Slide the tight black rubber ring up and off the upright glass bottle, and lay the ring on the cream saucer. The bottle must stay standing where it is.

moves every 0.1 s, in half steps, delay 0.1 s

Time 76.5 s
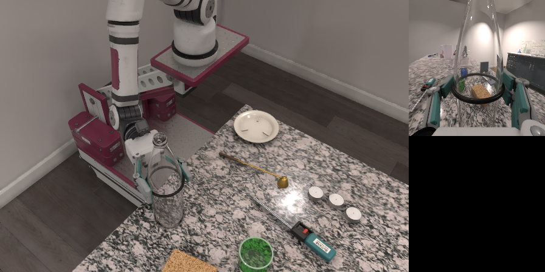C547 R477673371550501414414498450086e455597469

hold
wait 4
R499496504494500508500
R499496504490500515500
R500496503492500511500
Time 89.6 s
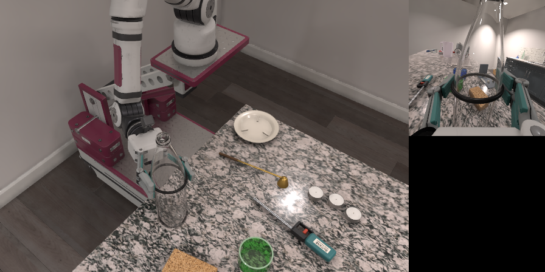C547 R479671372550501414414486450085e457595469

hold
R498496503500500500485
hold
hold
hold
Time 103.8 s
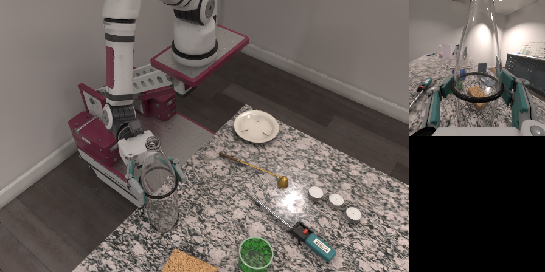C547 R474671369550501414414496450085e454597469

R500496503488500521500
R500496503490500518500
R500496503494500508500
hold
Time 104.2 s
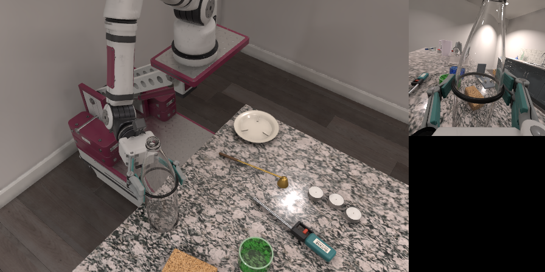C547 R474671369550501414415483450086e455597469

hold
R499496502500500500485
hold
hold
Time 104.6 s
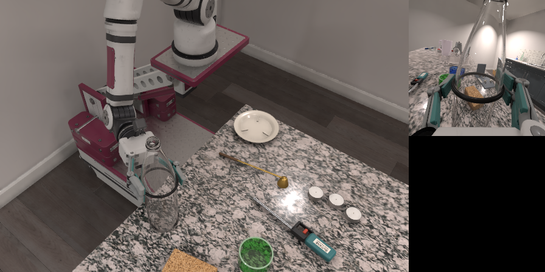C547 R474671369550501414415482450082e455597469

hold
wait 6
R500496503502500497500
R500494503504500491500
R502494504506500487500
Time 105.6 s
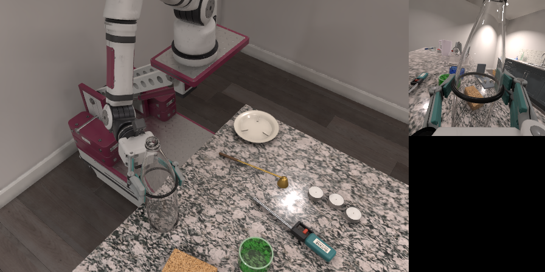C547 R474671369550501414415483450082e455597469

R502496504507500490500
R502496504506500492500
R502498504505500489500
hold
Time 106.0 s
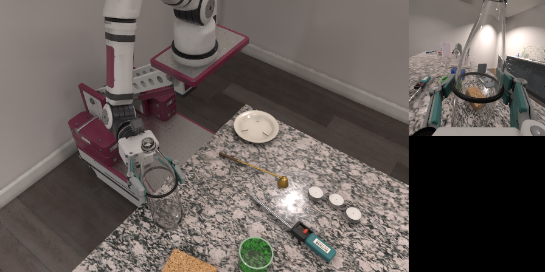C547 R474671369550501414414491450082e455596469

R503498502
hold
R503498502502500497500
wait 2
R502498504497500505500
R502498504494500513500
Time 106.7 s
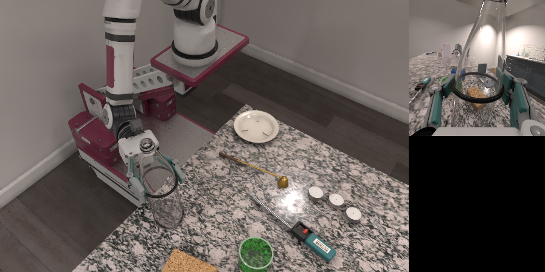C547 R474671369550501414414492450082e454596469

R499498502494500513500
R497498500497500505510
R499496502499500502504
hold
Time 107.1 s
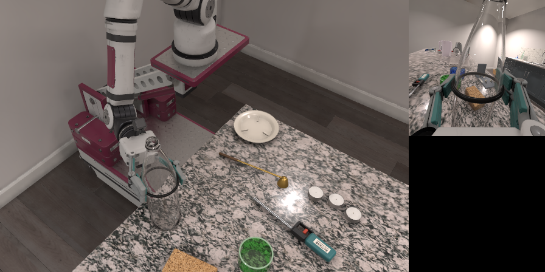C547 R474671369550501414415485450086e455596469

hold
hold
hold
hold
R502498504
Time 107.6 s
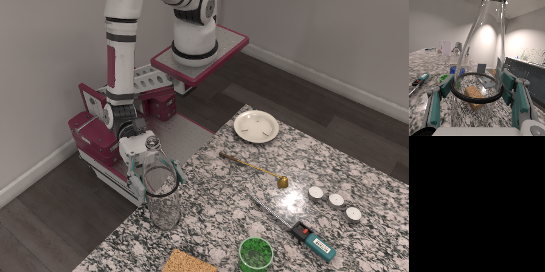C547 R474671369550501414415484450086e455596469

R504500505
R504498505499500502500
hold
R500496503
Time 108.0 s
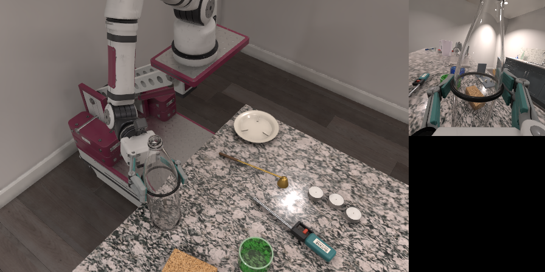C547 R475671370550501414415484450086e455596469

R500498503498500499492
hold
R500496503500500500500
hold
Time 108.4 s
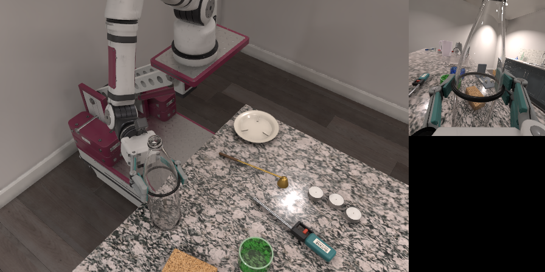C547 R475671370550501414415484450082e455597469

hold
R499496502500500500506
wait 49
R500498503501500498500
R499496502503500495500
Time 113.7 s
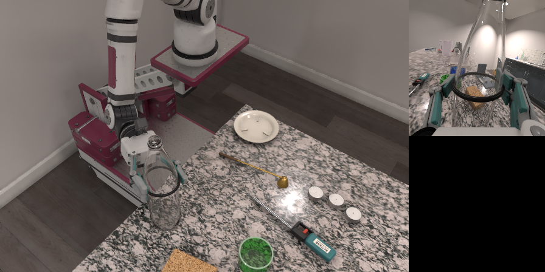C547 R475671370550501414415484450082e455596469

R499496502506500492500
R500496503506500487500
R502494504506500487505
hold
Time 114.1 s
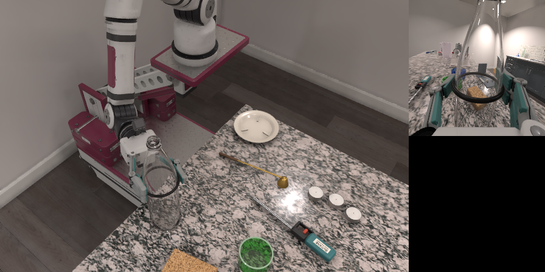C547 R475671370550501414414491450081e455596469

R502494504502500497500
hold
hold
hold
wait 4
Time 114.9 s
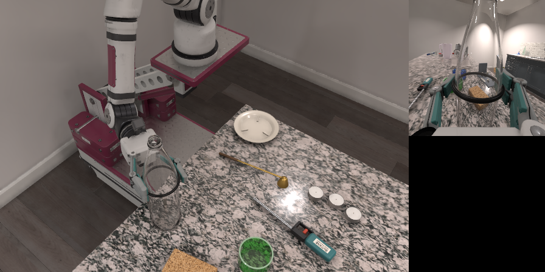C547 R475671370550501414414494450081e455596470

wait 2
R500492503498500499510
R500492503498500499504
hold
R500498503
hold
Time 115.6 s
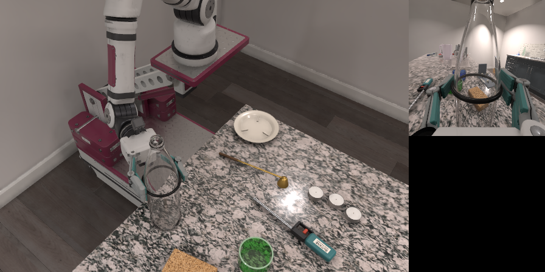C547 R475670370550501414414494450086e455596470

hold
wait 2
R502498501500500500505
R503498500
R504498501
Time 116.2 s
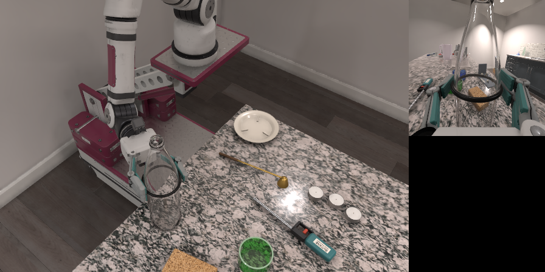C547 R475670370550501414414494450087e455596470

R502498504499500502500
hold
R500496503
hold
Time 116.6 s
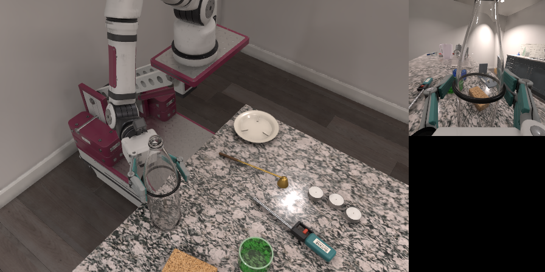C547 R476671370550501414414493450092e455596469

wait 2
R499496502
R498496503500500500494
hold
R499496502
hold
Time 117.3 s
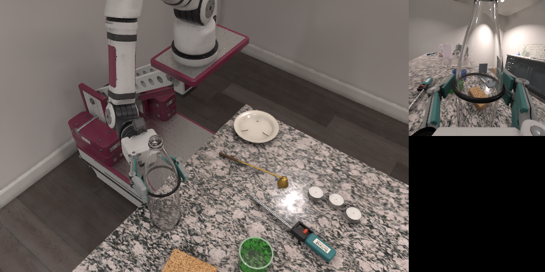C547 R475671370550501414414493450086e455596470

R500498503499500502500
R500498503495500511500
R499498502490500518500
R499496502491500513500
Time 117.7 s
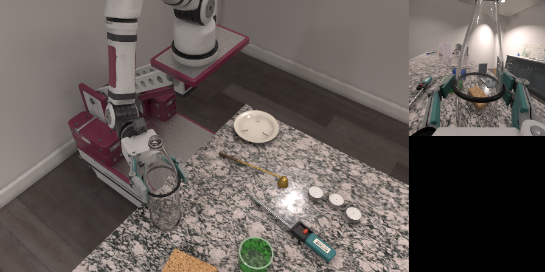C547 R475671370550501414414490450086e455596469

R499498502495500507500
hold
hold
R500496503500500500492
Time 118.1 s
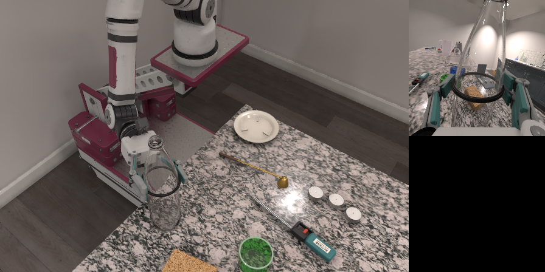C547 R475671370550501414415482450086e456596469

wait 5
R500496503500500500505
hold
hold
R500496503500500500504
hold
R499496502503500495500
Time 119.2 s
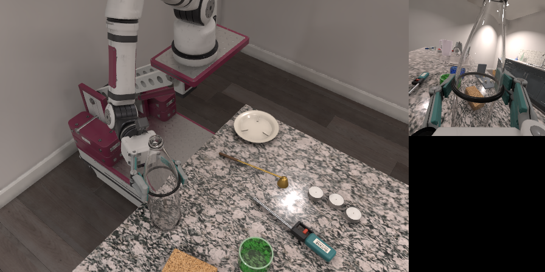C547 R475671370550501414415482450082e456596469

R497494500506500492500
R499492502505500489500
R502492504505500489500
R504492505504500491500
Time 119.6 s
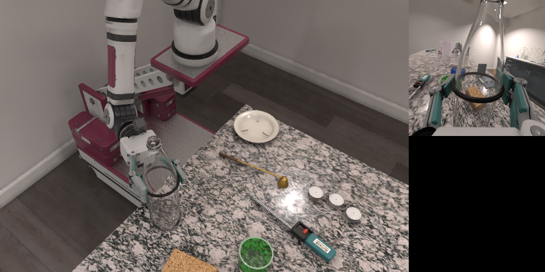C547 R475671370550501414414488450081e455596469

R502494504504500491500
R500494503
hold
hold
R502496501501500498510
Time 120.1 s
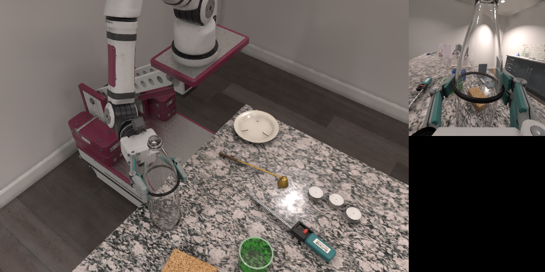C547 R475670370550501414414492450081e455596470

R503496502501500498504
hold
hold
hold
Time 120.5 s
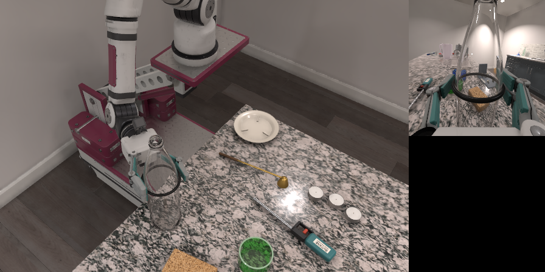C547 R475670370550501414414493450085e455596470

hold
hold
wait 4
R499496502495500511500
R498498503490500518500
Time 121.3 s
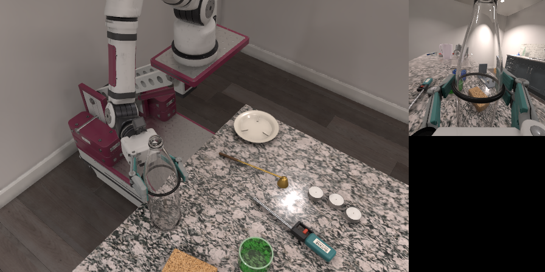C547 R475670370550501414414492450085e455596470

R499496504491500513500
R499498502495500507500
R499496502498500503500
R500496503
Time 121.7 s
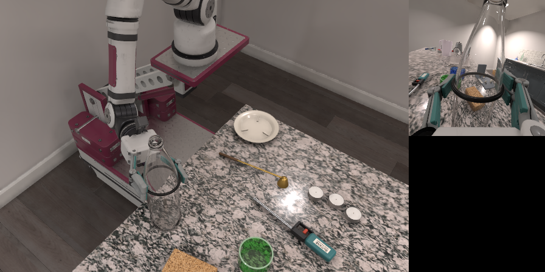C547 R475670370550501414415482450085e456596469

hold
R502496501500500500492
hold
hold
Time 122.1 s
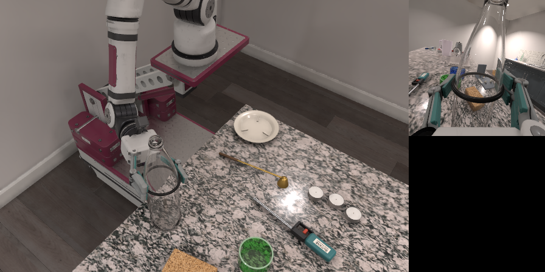C547 R475670370550501414415481450082e456596469

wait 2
R497496500503500495495
R494494498505500489500
R497494500506500487500
R504494505507500490500
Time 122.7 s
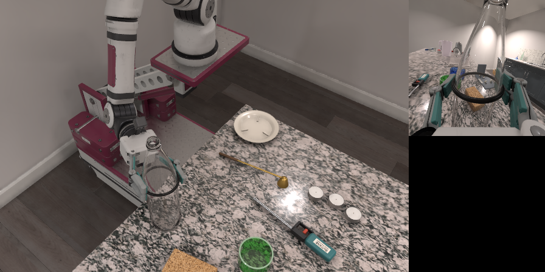C547 R474670369550501414415485450081e455596469

R505494506507500490500
R504492505504500491500
R502494504502500494500
hold
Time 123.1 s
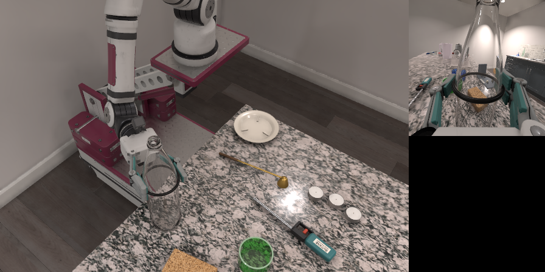C547 R475670370550501414414492450081e455595470

hold
hold
R500494503501500498510
R500494503501500498505
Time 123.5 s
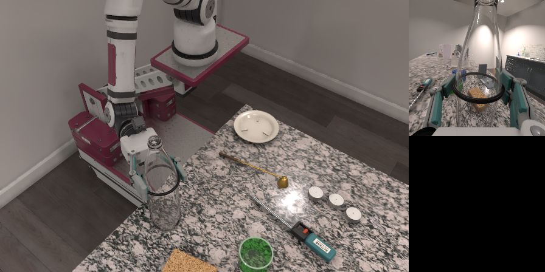C547 R475670370550501414414493450081e455595470

R500496503500500500500
hold
hold
hold
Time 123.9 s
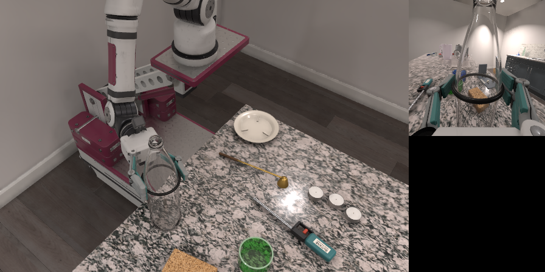C547 R475669370550501414414493450086e455595470

hold
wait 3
R500498503492500514500
R500500503486500524500
R500500503489500519500
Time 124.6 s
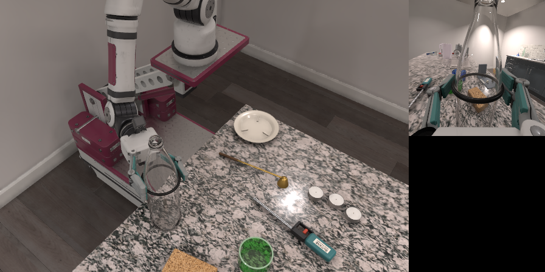C547 R475670370550501414414488450086e456595470

R499498502493500510500
hold
R502496501
hold
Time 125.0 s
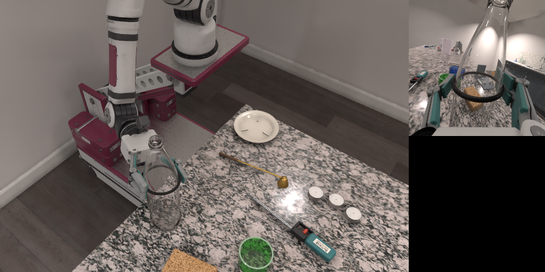C547 R475670370550501414416478451086e456595469

R500496503500500500490
R500496503
hold
hold
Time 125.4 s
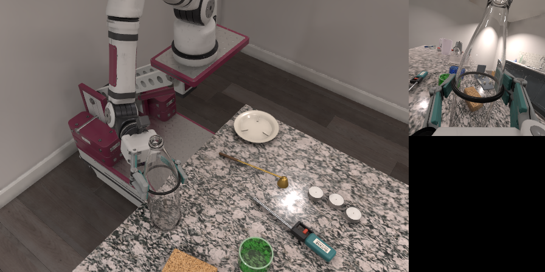C547 R475670370550501414416478451081e456595469

R500496503500500500493
R500496503500500500504
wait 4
R497496500503500495500
R494496498508500489500
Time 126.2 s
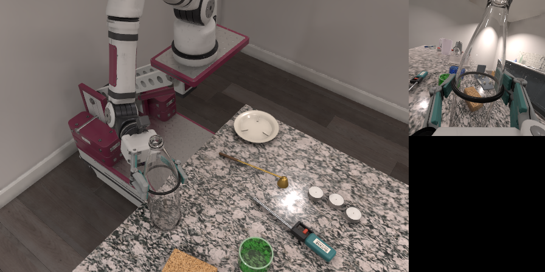C547 R475670370550501413416478451081e456595469

R497496500509500487500
R504496505506500487500
R507494507506500487500
R505494506505500489500
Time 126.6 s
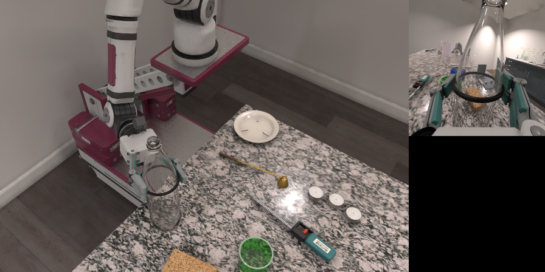C547 R475669370550501414414487450081e456595470

R502496504505500493504
hold
R502498504502500497500
hold
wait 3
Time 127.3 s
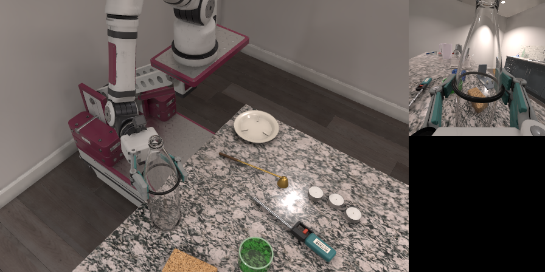C547 R475669370550501413414490450080e456595470

R500498503501500498510
R500498503501500498505
hold
hold
hold
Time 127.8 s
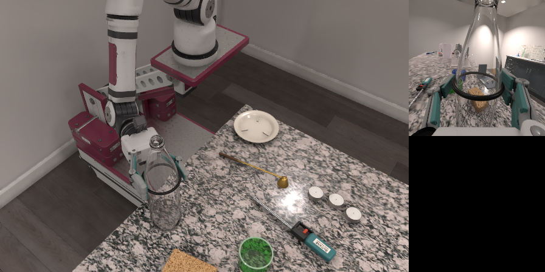C547 R475669370550501413414491450085e456595470

hold
hold
hold
hold
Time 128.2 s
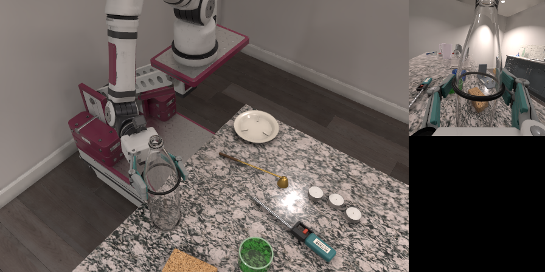C547 R475669370550501413414491450085e456595470

R500498500492500511500
R500498500488500521500
R500498503490500518500
R500496503493500510500
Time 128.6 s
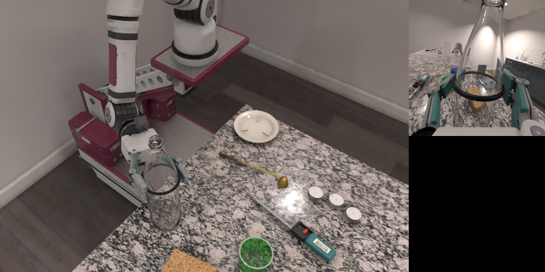C547 R475670370550501413415482451085e456595470

R502496501498500503500
hold
hold
R500496503500500500489
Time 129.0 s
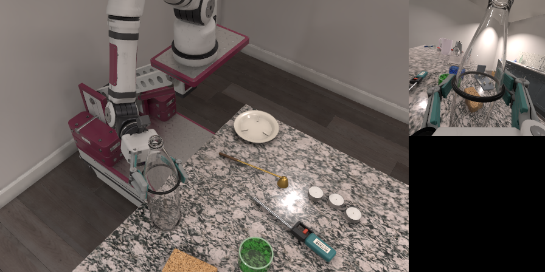C547 R475670370550501413416477451085e457595470

hold
hold
hold
R499498502501500498500
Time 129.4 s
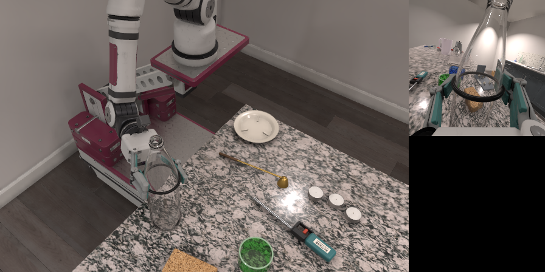C547 R475669370550501413416477451080e457595470

R497498500505500493493
R496496499508500486504
R499496502510500482500
R504494505509500484500
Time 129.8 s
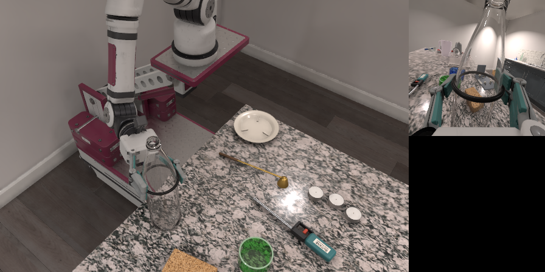C547 R474669369550501413415484451080e456595470

R507494507509500484500
R505494506508500486500
R504496505507500490500
R502496504505500493500
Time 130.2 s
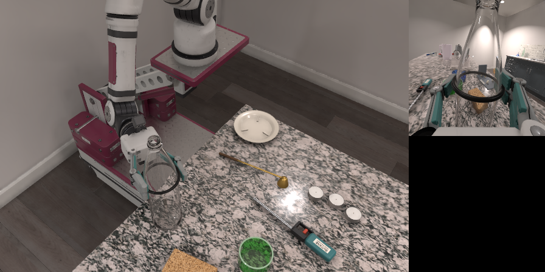C547 R475668370550501413414493450080e456595470

hold
R502498501
hold
R500498503501500498504
R500498503501500498510
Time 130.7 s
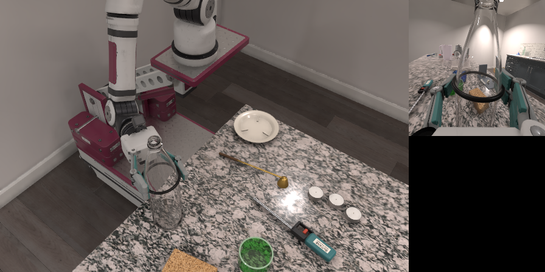C547 R476668370550501413414495450080e456594471

R500498503501500498506
hold
hold
hold
hold
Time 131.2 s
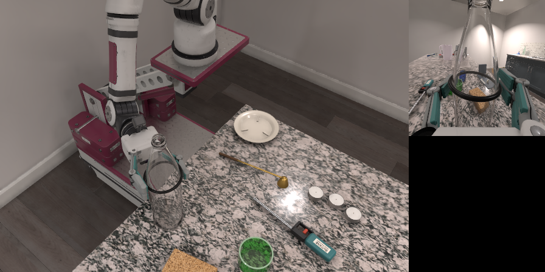C547 R476669370550501413414495450086e456594471

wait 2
R499496502500500500506
R500496500
R505494503499500502500
R508496506498500503500
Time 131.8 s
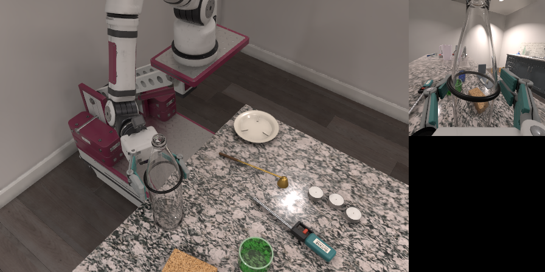C547 R476669370550501413414495450092e456594471

hold
R500496503
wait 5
R500498503
hold
hold
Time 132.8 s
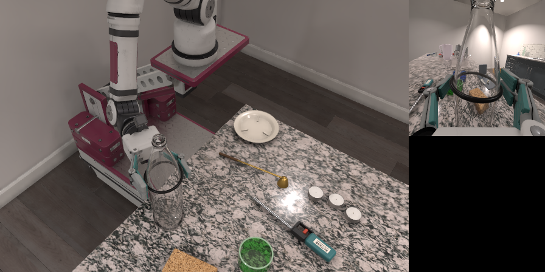C547 R476669370550501413414494450092e456594471

hold
R502498504503500492500
R504498505506500487494
hold
hold
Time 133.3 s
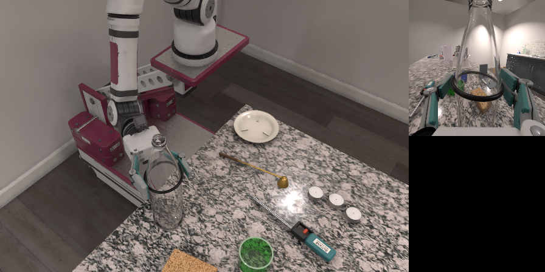C547 R477669370550501413413499450089e456594471

hold
hold
R500498503495500511500
R500498503488500521500
R502498501486500524500
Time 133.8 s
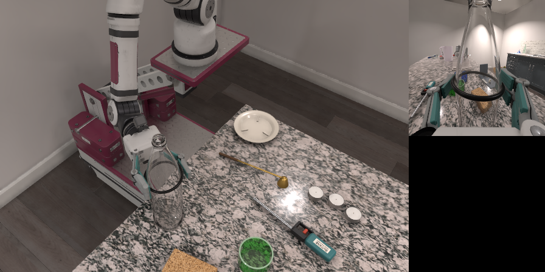C547 R477669371550501413413496450086e456594471

R502498501487500522500
R500498503490500518500
R500498503492500511500
hold
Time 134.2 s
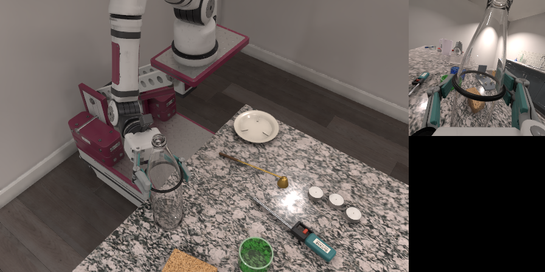C547 R477669371550501413416478451086e458594470

R500496503499500502500
hold
R499496502500500500489
hold
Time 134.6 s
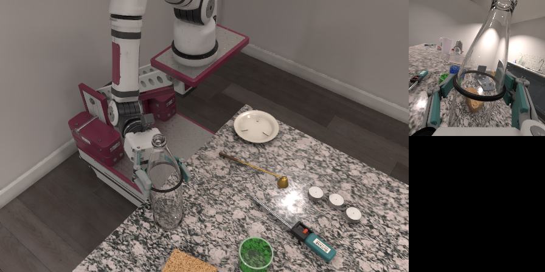C547 R477669371550501413416474451086e458594470

hold
R500498503
R500498503
R500498503500500500493
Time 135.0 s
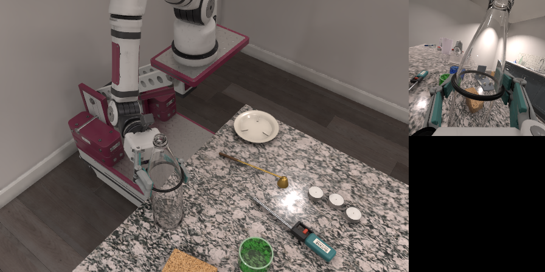C547 R477669371550501413416475451080e458594470

R500498503499500502504
hold
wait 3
R499500502500500500500
R499500502501500498500
